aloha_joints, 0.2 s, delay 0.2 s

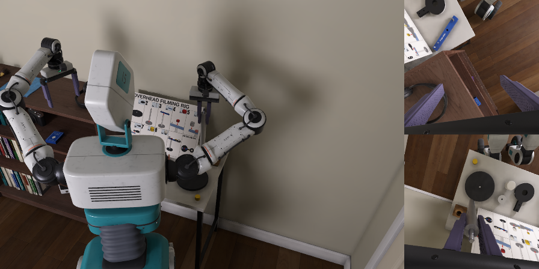R joints 134 61 -106 100 -65 109 -127, 401 -338 1040, 0 0 -100, 23 97 0, 25. L joints 126 35 -105 60 -68 110 -110, 530 300 1088, 0 0 -100, -71 70 0, 128. Torso joints 259. Base. Camera -838 -190 1929, 78 -9 -61, -9 -100 4
[2.199, 0.604, -1.829, 1.039, -1.182, 1.921, -1.913, 1.00, 2.343, 1.071, -1.857, 1.747, -1.140, 1.894, -2.220, 0.20, 0.259, 0.000, 0.000, 0.000]

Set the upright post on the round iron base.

[2.200, 0.604, -1.829, 1.037, -1.182, 1.923, -1.914, 1.00, 2.329, 1.112, -1.818, 1.932, -1.104, 1.863, -2.464, 0.00, 0.258, 0.000, 0.000, 0.000]
